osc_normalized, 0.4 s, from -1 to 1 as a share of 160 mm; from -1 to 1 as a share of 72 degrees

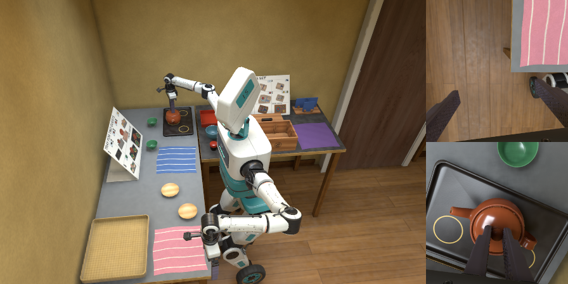R 302 -755 909, -1 0 -100, 11 -99 0, 20. L 342 505 1022, 0 0 -100, 0 -100 0, 128. Base. Camera 502 1143 2227, -20 -73 -65, -97 25 0

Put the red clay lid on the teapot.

[0.003, -0.002, -0.014, 0.002, 0.002, 0.000, 0.88, 0.000, 0.000, 0.000, 0.000, 0.000, 0.000, -1.00, 0.000, 0.000, 0.000]
